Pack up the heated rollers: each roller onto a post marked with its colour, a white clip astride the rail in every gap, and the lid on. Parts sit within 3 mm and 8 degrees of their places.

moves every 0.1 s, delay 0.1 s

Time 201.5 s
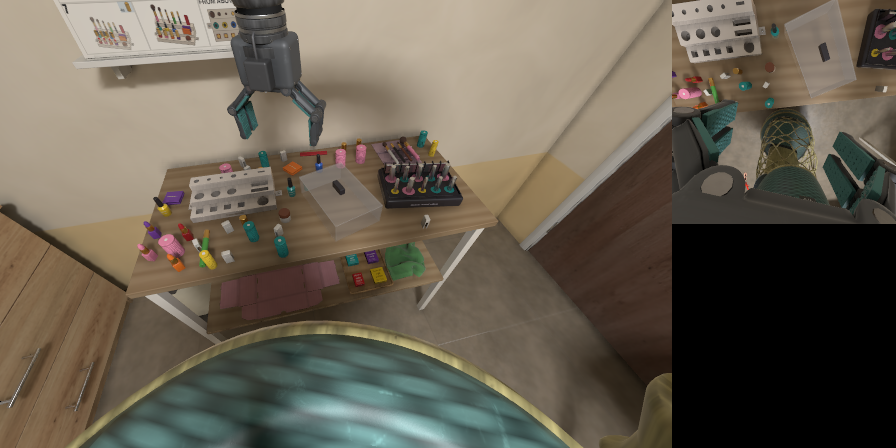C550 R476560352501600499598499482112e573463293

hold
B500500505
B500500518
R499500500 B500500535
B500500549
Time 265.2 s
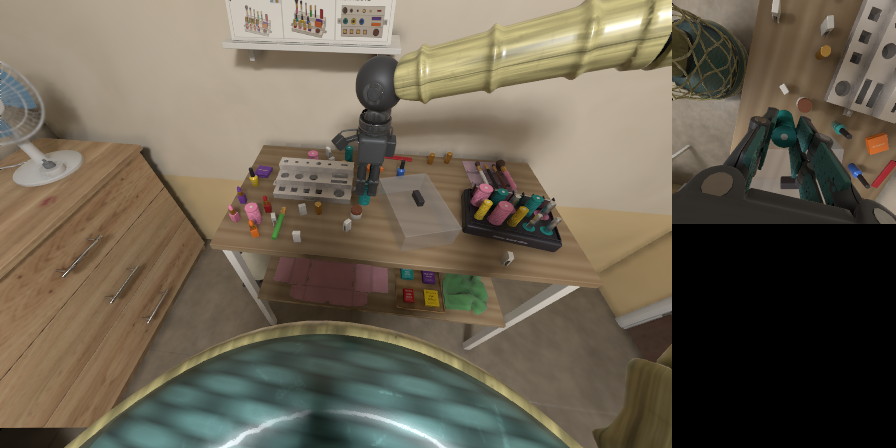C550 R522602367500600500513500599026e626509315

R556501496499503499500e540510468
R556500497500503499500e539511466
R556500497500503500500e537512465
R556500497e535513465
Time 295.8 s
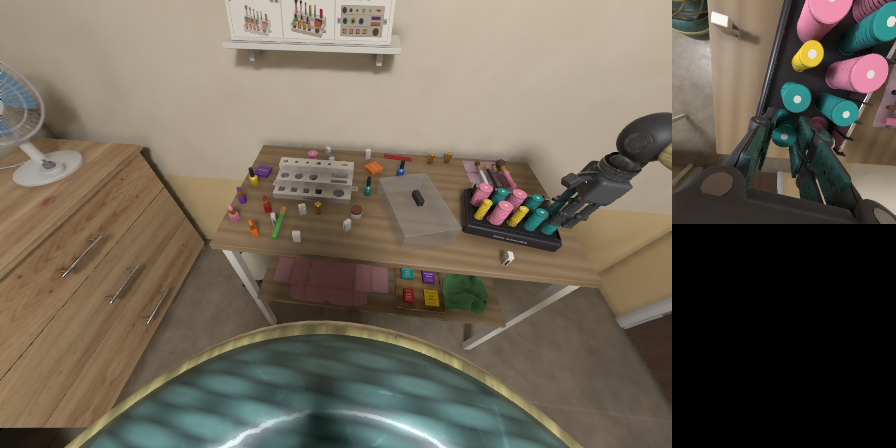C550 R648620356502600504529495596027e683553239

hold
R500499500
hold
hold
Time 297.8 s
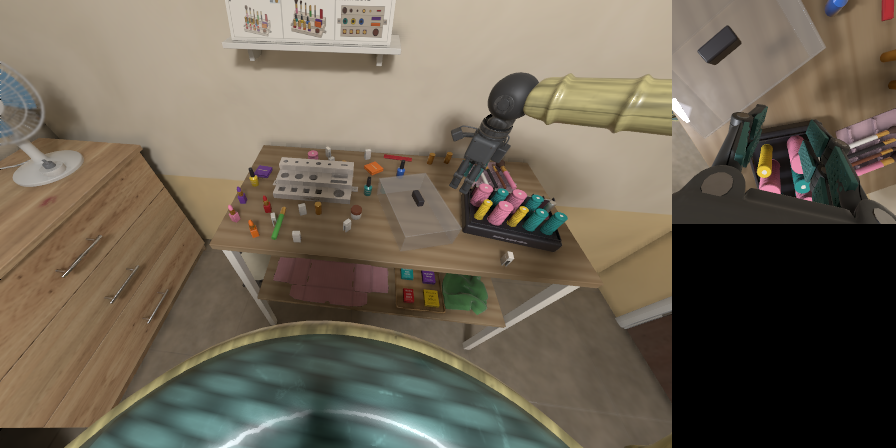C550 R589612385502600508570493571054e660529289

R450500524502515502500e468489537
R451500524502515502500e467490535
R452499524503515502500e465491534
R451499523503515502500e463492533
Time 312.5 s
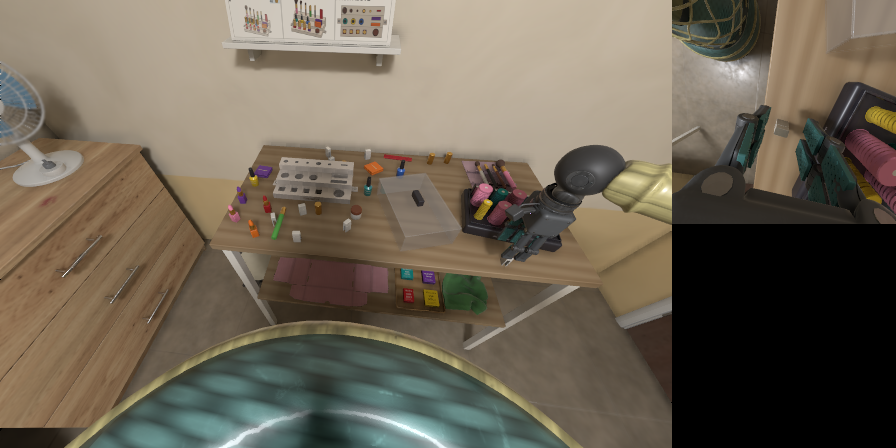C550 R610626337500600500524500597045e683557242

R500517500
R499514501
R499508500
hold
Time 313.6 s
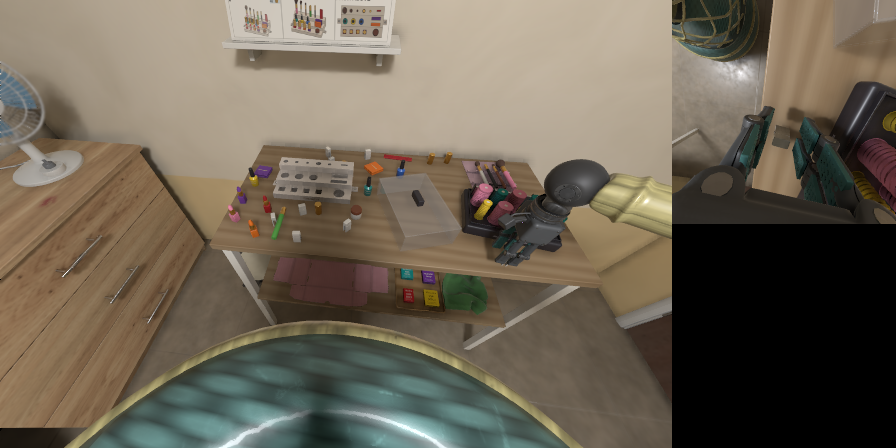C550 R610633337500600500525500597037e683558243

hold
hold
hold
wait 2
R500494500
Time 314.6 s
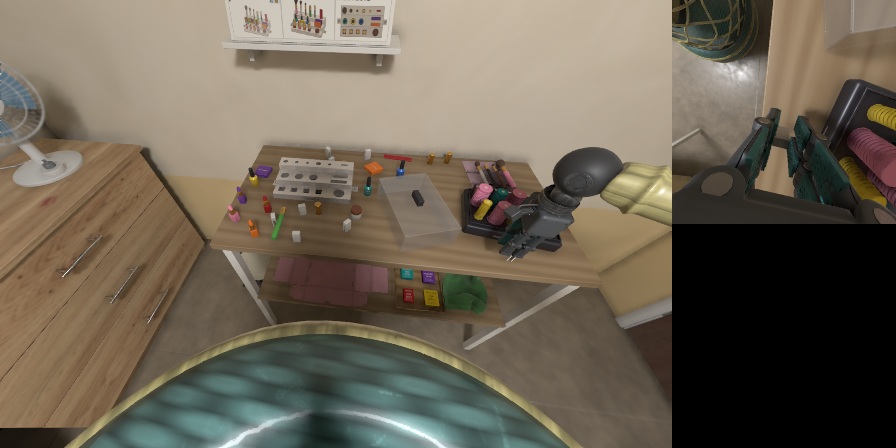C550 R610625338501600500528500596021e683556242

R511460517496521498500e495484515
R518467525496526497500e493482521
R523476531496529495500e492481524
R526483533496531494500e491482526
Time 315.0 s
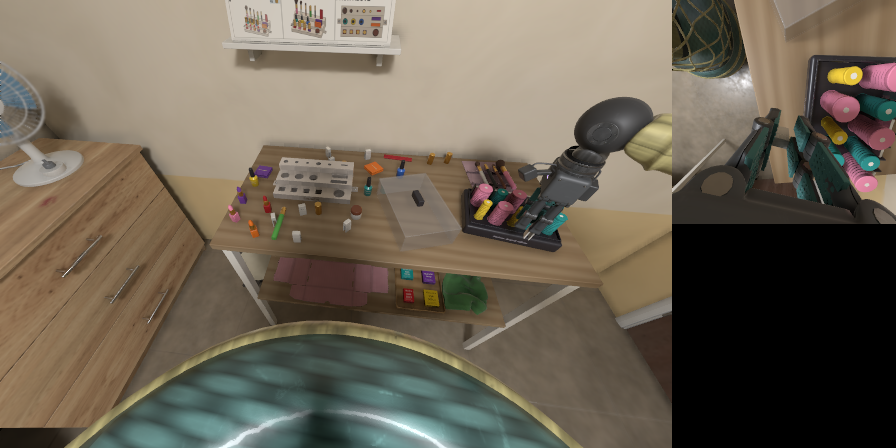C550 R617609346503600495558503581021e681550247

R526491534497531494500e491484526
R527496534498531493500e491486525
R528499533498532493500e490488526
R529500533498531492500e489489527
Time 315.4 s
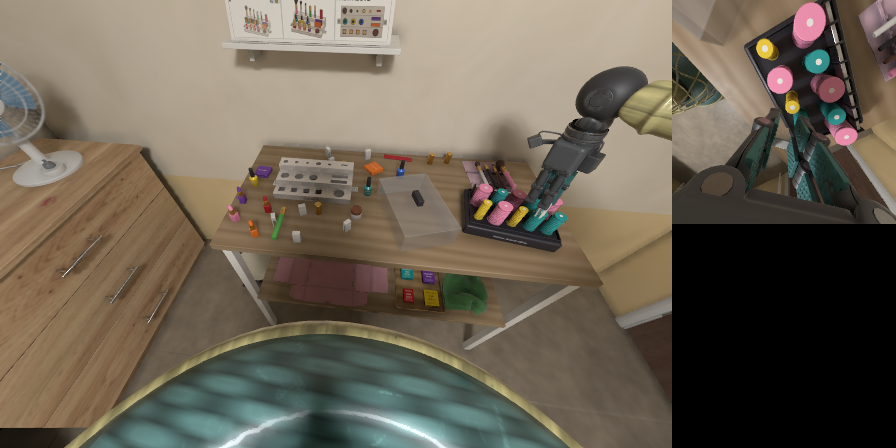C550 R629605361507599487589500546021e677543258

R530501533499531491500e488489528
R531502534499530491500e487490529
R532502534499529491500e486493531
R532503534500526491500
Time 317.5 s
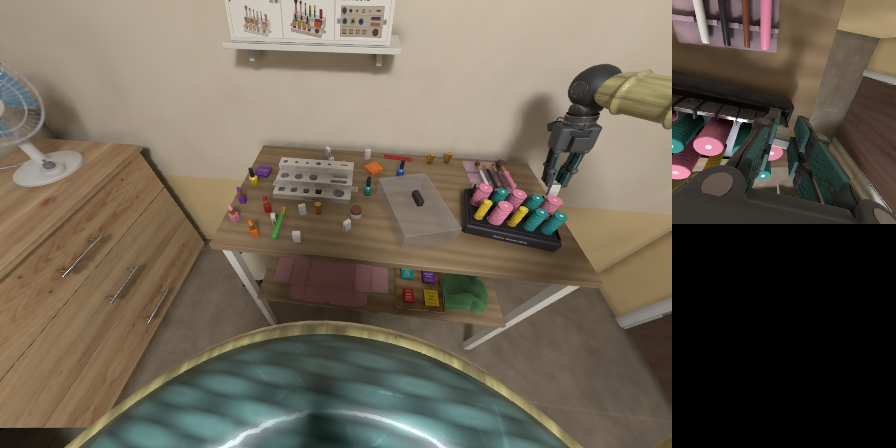C550 R656614386514596475594479473021e667539283

R500504500500500501500
R501503499501500502500
R500501497502500503500
R500500495504501504500
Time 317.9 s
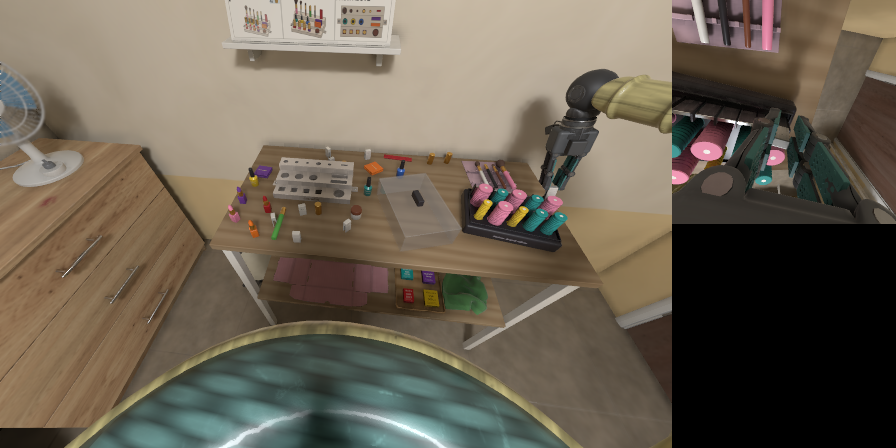C550 R656616386512596475594481473021e667540283

R502501495509501506500
R503503493514500508500
R502510494514500507500
R501516496512500505500
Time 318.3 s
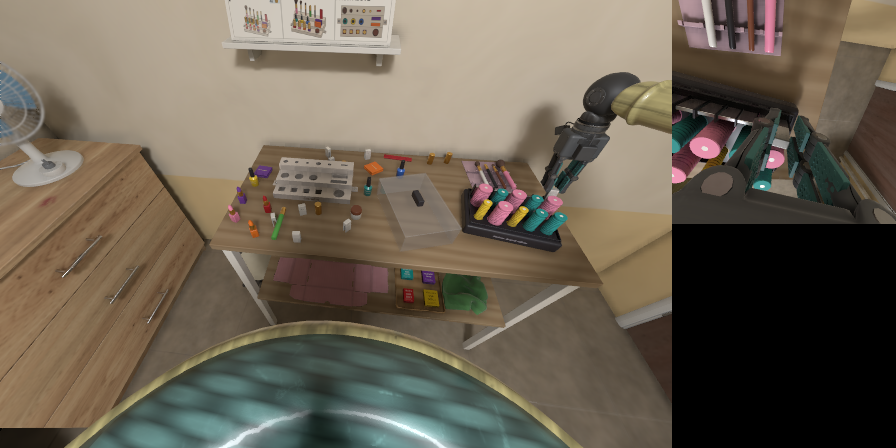C550 R657617384504599488595492471021e673543273

R501513498
R500504498503500501500
R499499499501500500500
R499499500
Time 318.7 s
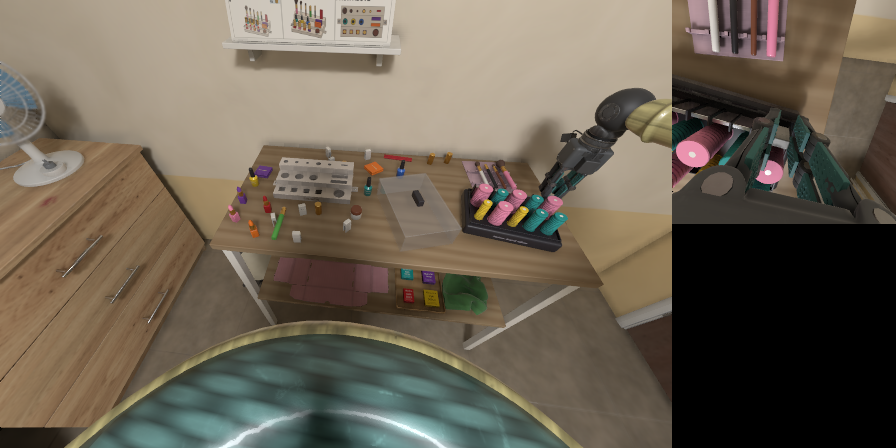C550 R657621383500600499595500470021e676547265

R499499501500500500516
hold
hold
hold
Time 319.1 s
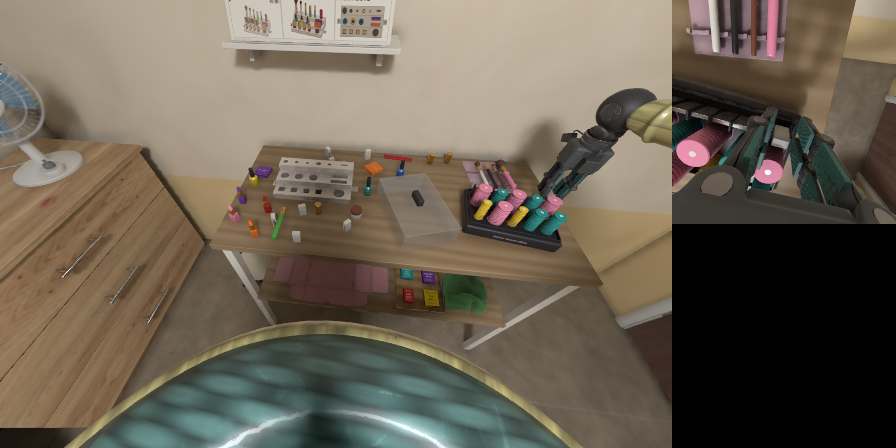C550 R657621383500600499596500470037e676547265

R499498500
R498489499
R494480499500499500500e500498499
R476479498500497500500
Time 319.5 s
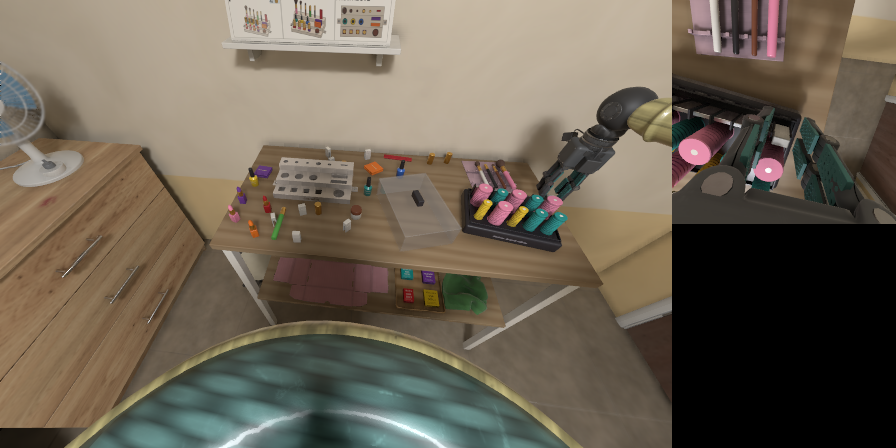C550 R657620383500600499596500470037e676547265

R458486496500494500500
R448491495500492499500
R445496495500491500500e494492511
R445498495500491501500e494495513
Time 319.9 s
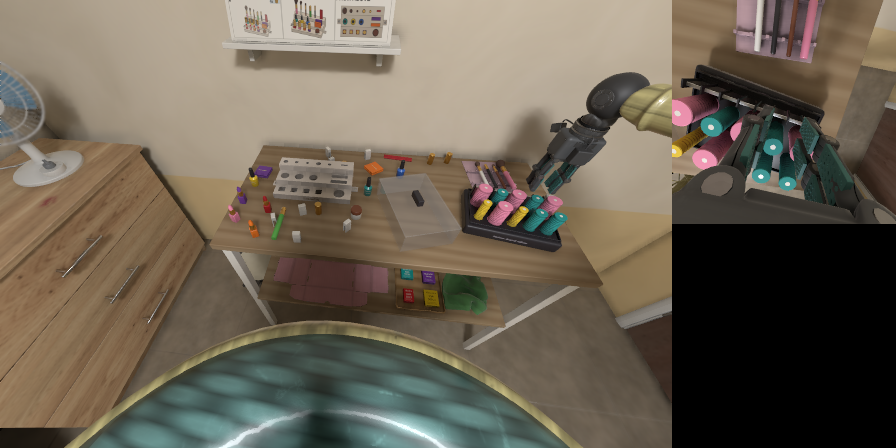C550 R642613381500600499598500478037e675543266

R445500495499490501500e493495515
R445500495500489500500e491493518
R444499495500488500500e490492519
R444499494500487501500e489491520
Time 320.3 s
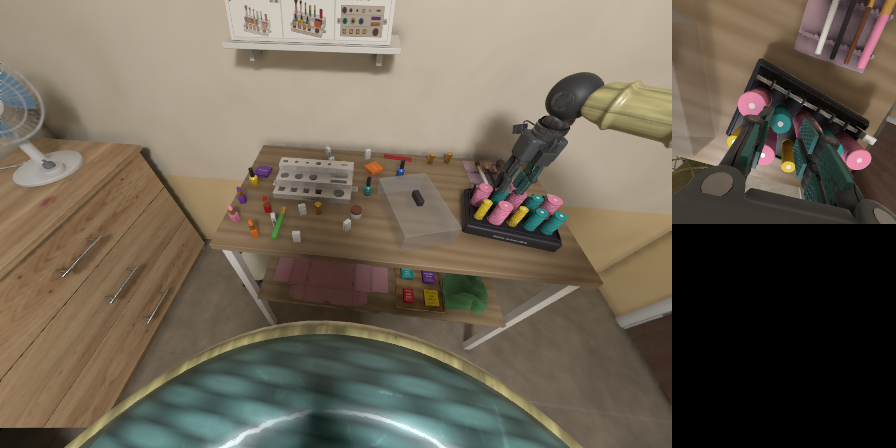C550 R618613379501600499600499493037e672540273

R445500494500487501500e488492521
R446500495500487501500e486492523
R445500495500487501500e484491525
R445500495500487501500e482491527
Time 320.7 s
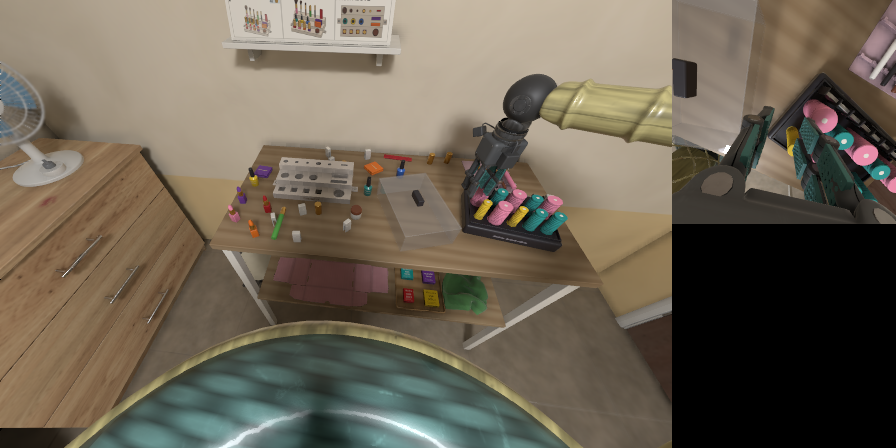C550 R594612377501600500599500513037e666536283

R445500494500486501500e480491528
R445499494500486500500e478491529
R445500495500487500500e477492530
R445500495500488501500e475492530
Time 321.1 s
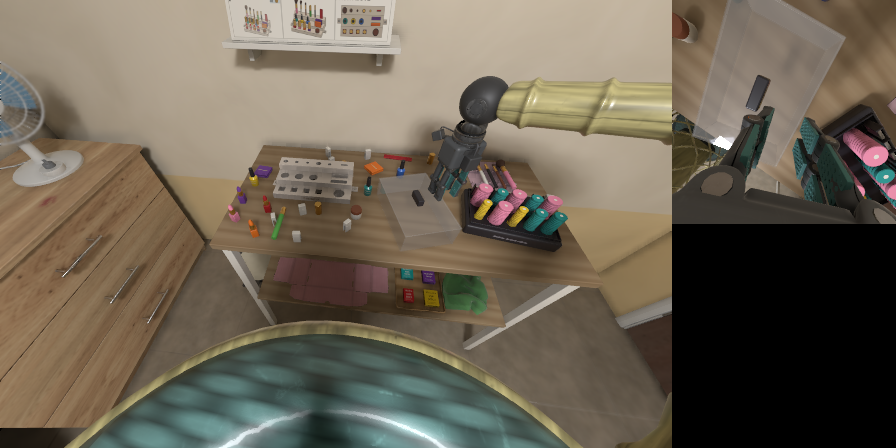C550 R570612374501600500594499533037e657532295

R446500495500488501500e473492530
R446500494500488501500e471493530
R445500495500488501500e468494531
R445500495500489500500e466494531
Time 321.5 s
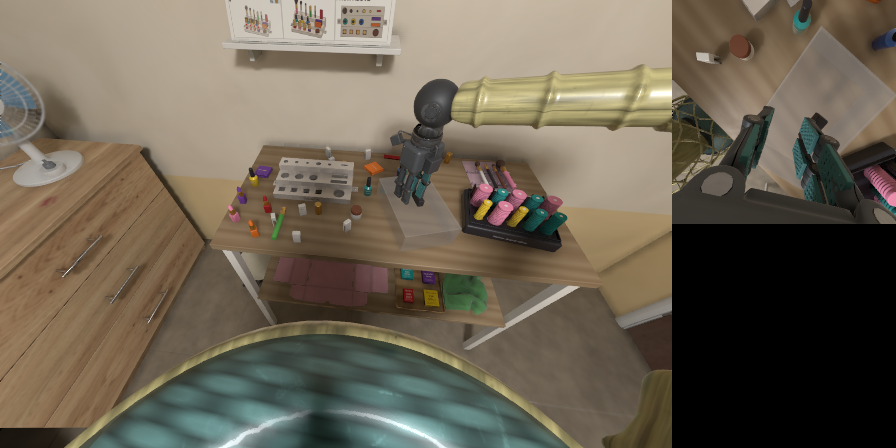C550 R547613372500600500587500550037e645528309

R445501495500490500500e464495530
R446504494500491501500e463497529
R448508494500492501500e463500528
R454515496500493501500e465504527
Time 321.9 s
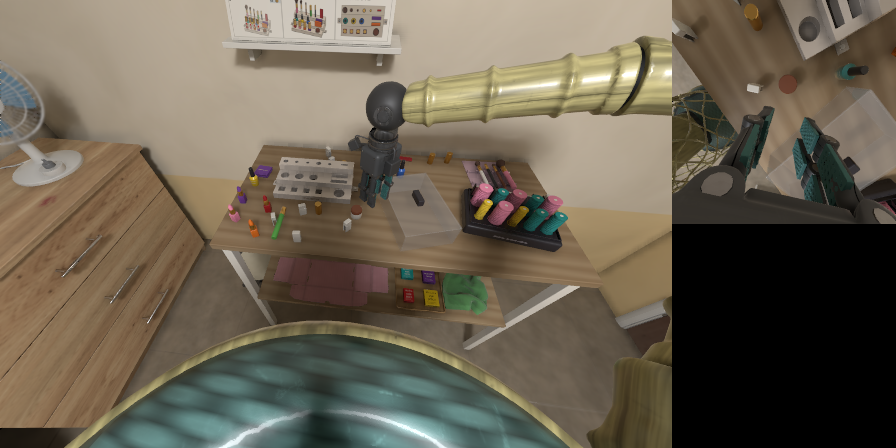C550 R523614370501600500578500563037e629526322

R463522497500495500500e471508523
R478524497e481510516
R490522498e491511510
R497514500
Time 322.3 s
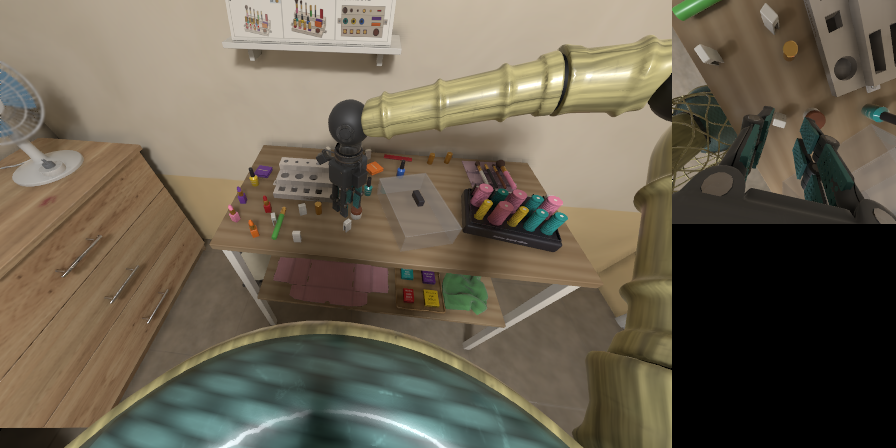C550 R507622368501600500573499568037e616528333

R498507500
R499502500
hold
hold
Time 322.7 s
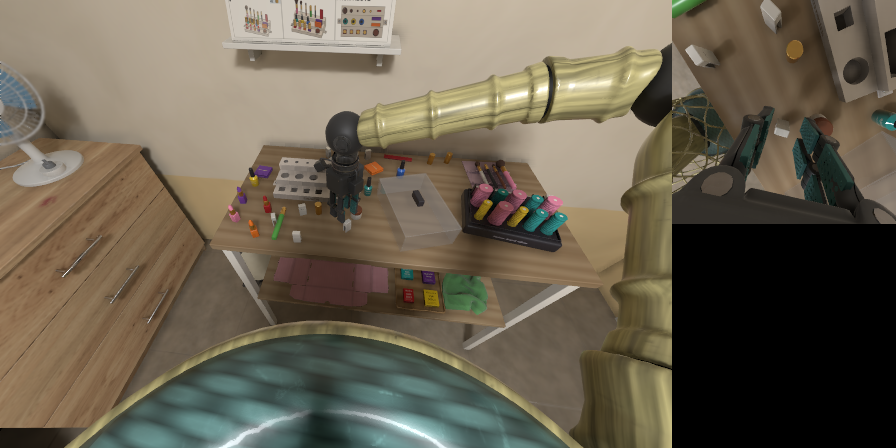C550 R506626368501600500573500568037e615530334

hold
hold
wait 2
R501500499
hold
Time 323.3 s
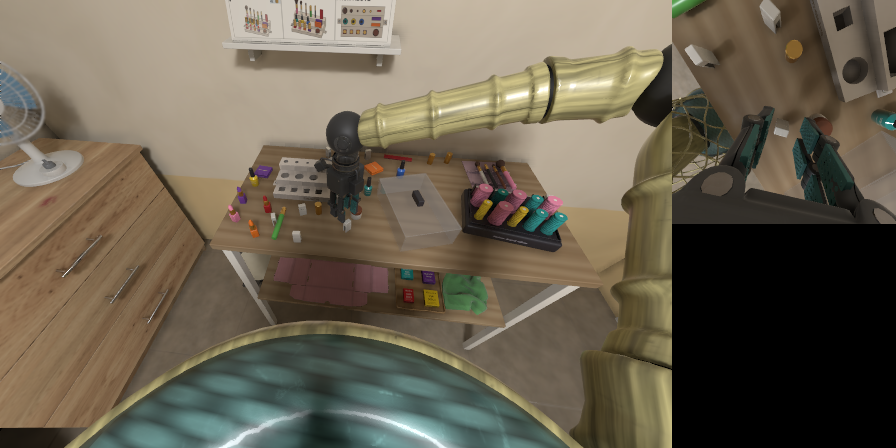C550 R506626368501600500573500568037e615530334

hold
hold
R500508500
R500515500500501500500
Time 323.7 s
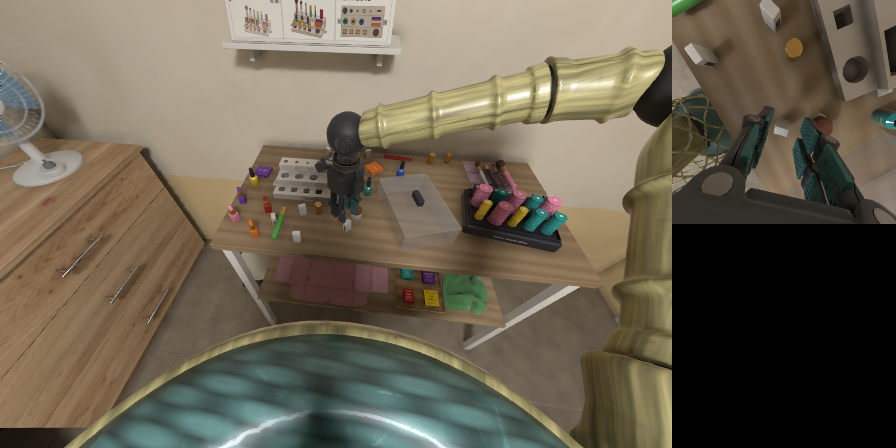C550 R506626368500600500573500568037e615530334

R500517500
R501514500500501500500e501509503
R500508500
hold
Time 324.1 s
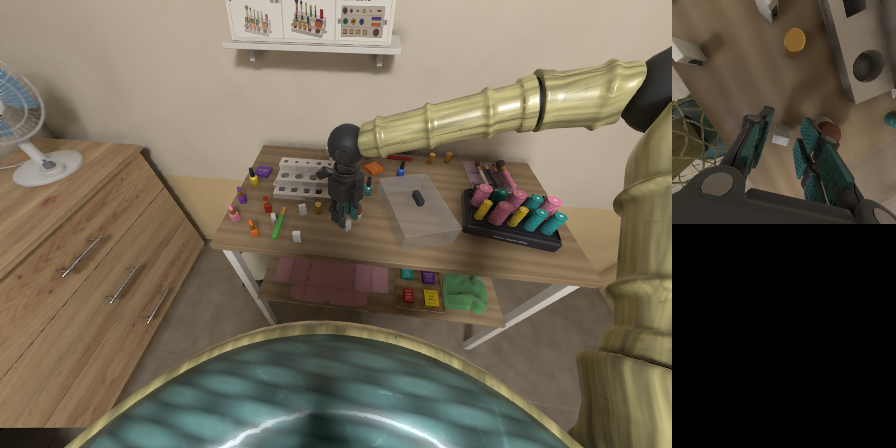C550 R507633368500600499574500567037e614533336

hold
hold
R500500500500500500475
hold
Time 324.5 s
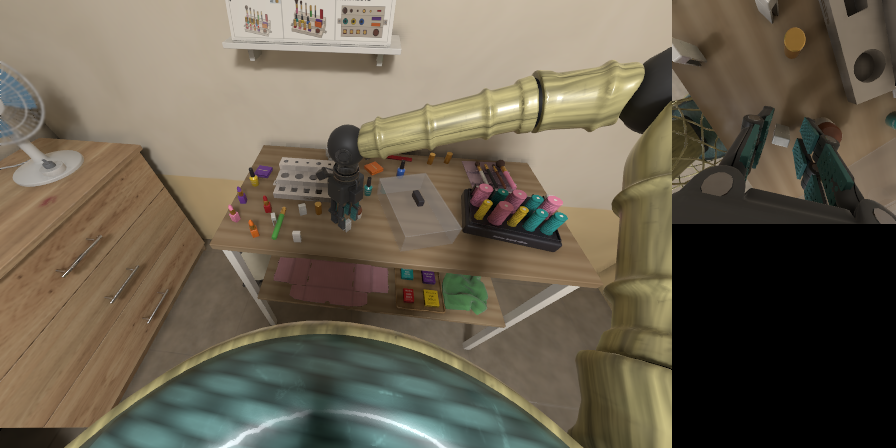C550 R506633368500600500574500567036e614534336

hold
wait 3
R500498500
R500489500
R500478499
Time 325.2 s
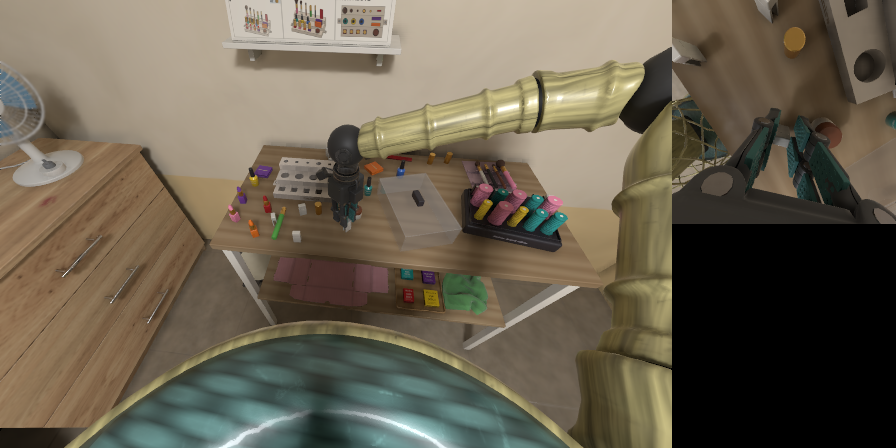C550 R506633368500600500574500567021e614534336

R502465500500501500500e506484490
R506457501499503500500e509482487
R517456503498506499500e515482483
R529462505498507499500e521485479
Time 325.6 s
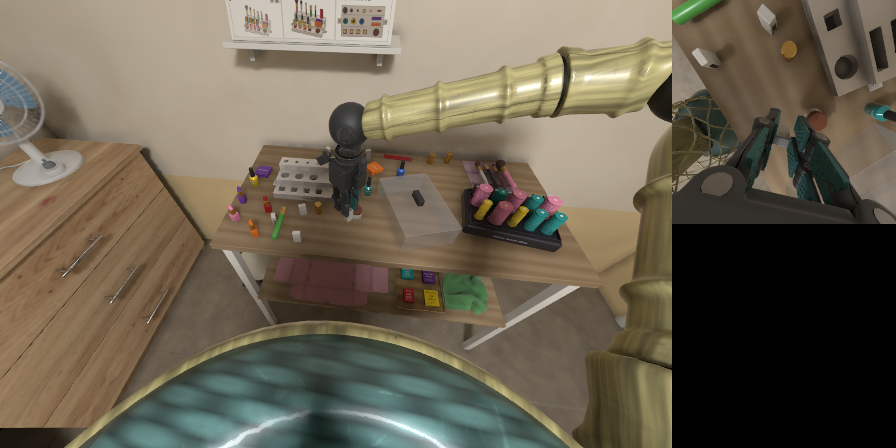C550 R508619368500600500576500566021e617527331

R539472508498508499500e527490477
R546481509498509498500e529496477
R549490509498510498500e529500477
R551496509497510497500e528502478
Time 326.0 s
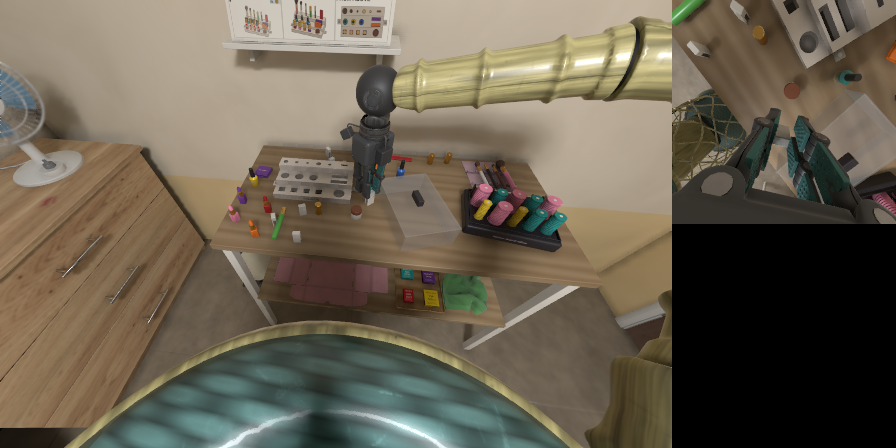C550 R524606371501600497583501556021e628522321

R551499509497511497500e526504479
R550501509498511497500e524504480
R551502509498512497500e522504480
R551501509498512496500e520504481
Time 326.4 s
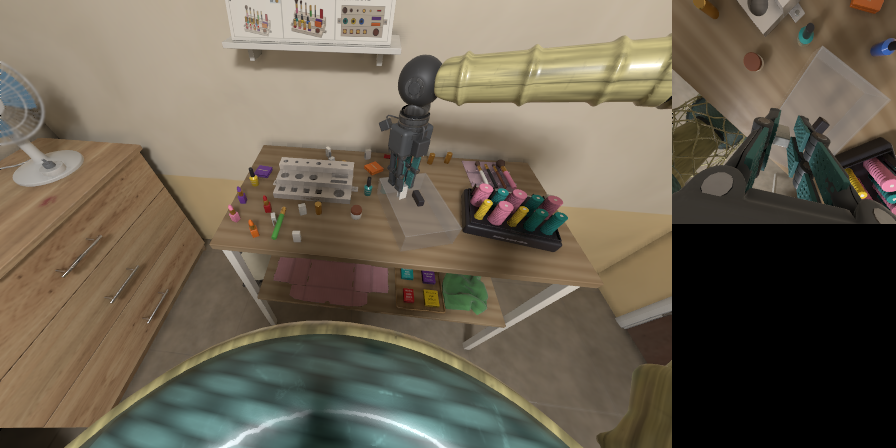C550 R546605375504600493591500542021e640524312

R551501509498512496500e519506482
R550500509498512496500e517503482
R550500509498512496500e515503483
R550500509498512496500e514504484
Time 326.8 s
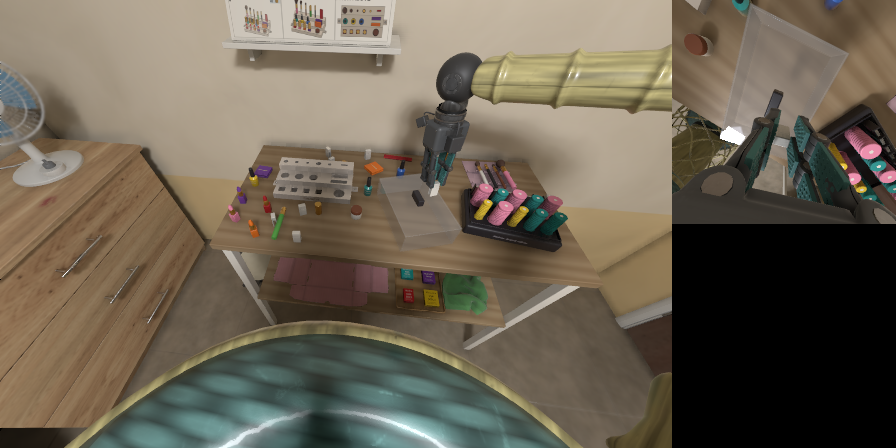C550 R568605379506599488597497524021e649526303

R551501509498512496500e513504486
R551501509498512496500e512504487
R551501508498511495500e510504488
R550501508499511495500e509504489
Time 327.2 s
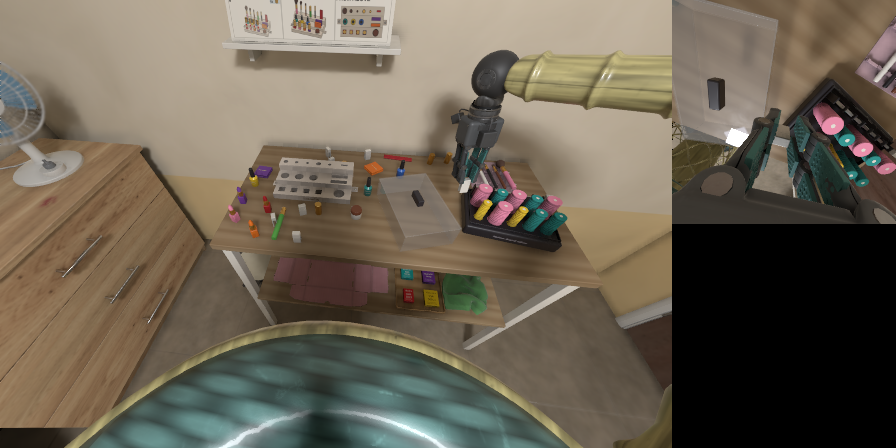C550 R590606383508598484600493506021e655528296

R550500508499511495500e508504490
R551500509499511496500e507503491
R551500509499510496500e506504493
R551500508499509496500e506504494
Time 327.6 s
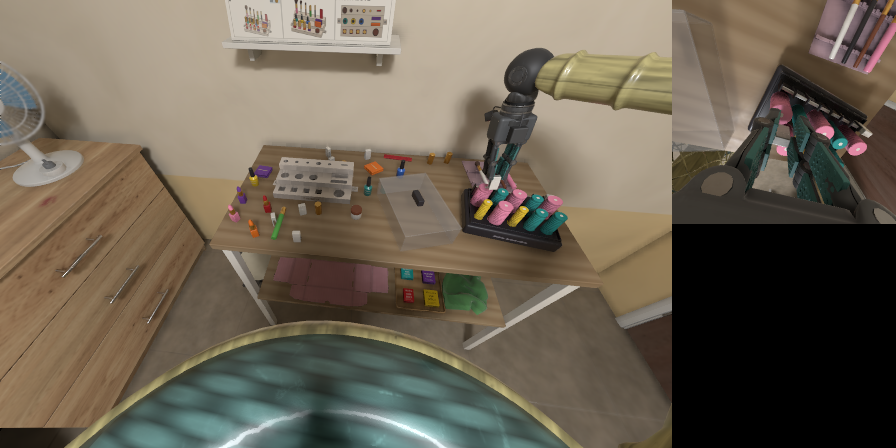C550 R613606386511597480599487490021e659530291

R551501507499508496500e505505495
R550501507499507496500e504505496
R547503507500506496500e504507498
R542505505500505497500
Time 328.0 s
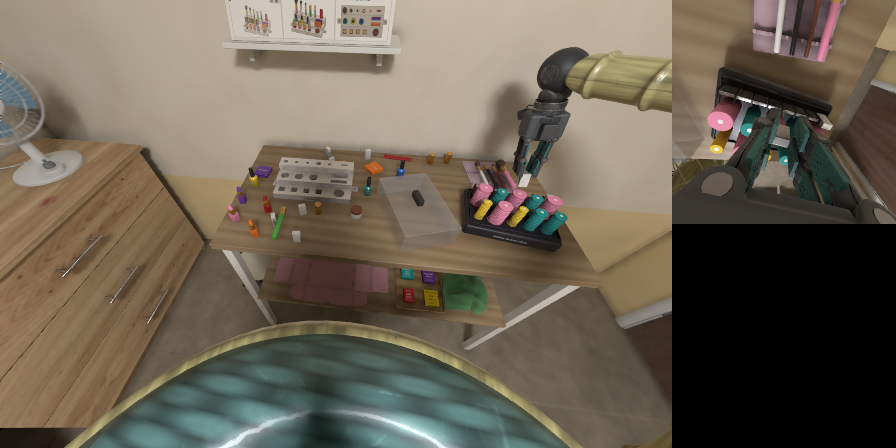C550 R635606389512596477596482478021e662533289

R532509502500503498500
R522510501500501498500
R510507500
R502504500
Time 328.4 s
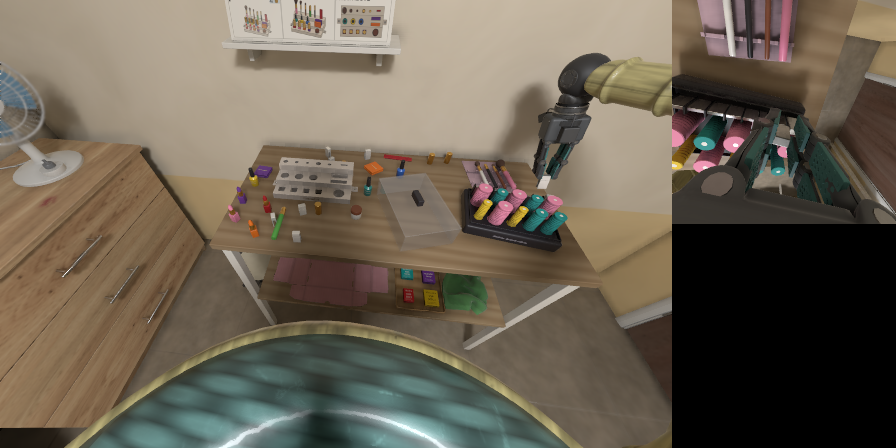C550 R650610391514596476594480473021e663535288

hold
R499500500
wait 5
R498499500
hold
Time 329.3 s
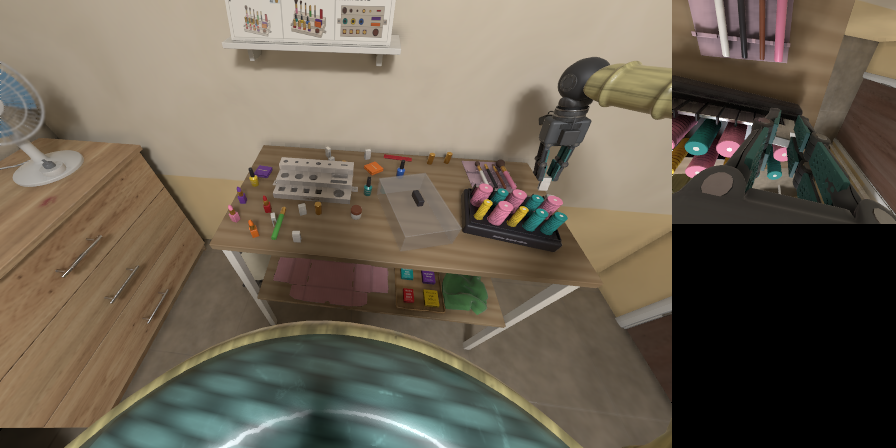C550 R651611391514596476594479473021e663535288

hold
hold
R498502495
R496505491
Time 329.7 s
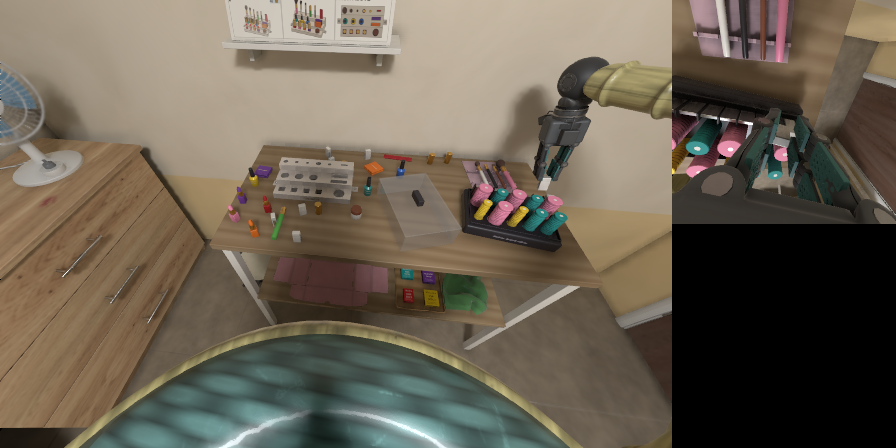C550 R650611391514596476594479473021e663535288

R496506492
R497506495
R497506498e503507499
R498505500e502506500
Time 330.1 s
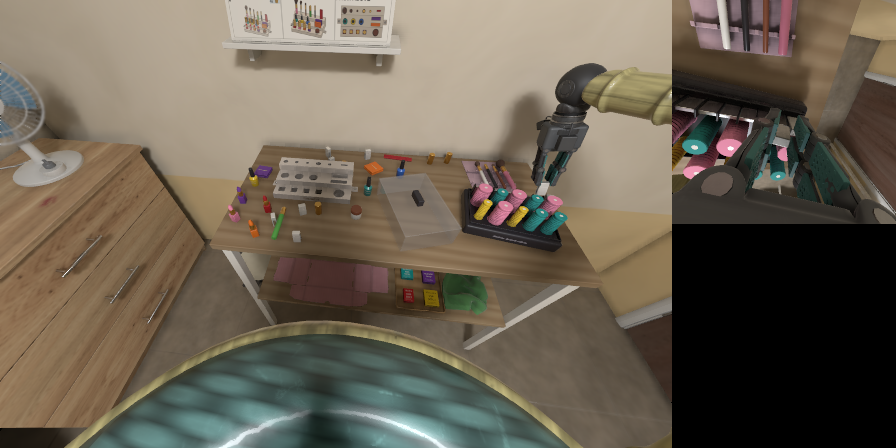C550 R649614388514596476594479473021e664536286

R499504500501500501500
R500503499501500503500
R500501497502500503500
R499501497504500504500
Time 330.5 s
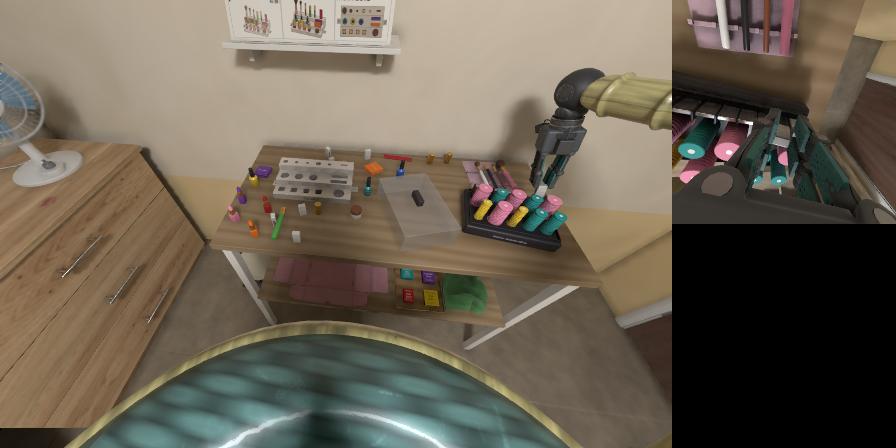C550 R649616387513596476594481473021e666538285

R500502495509500506500
R501503494514500508500
R502506494515500508500
R501509496512500506500
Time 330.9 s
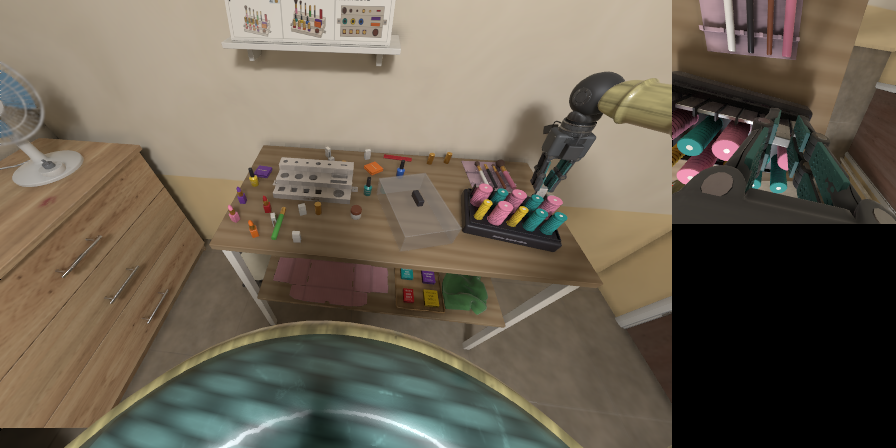C550 R650617386505599489595492471021e671541275

R499508498506500503500
R499503499
hold
hold
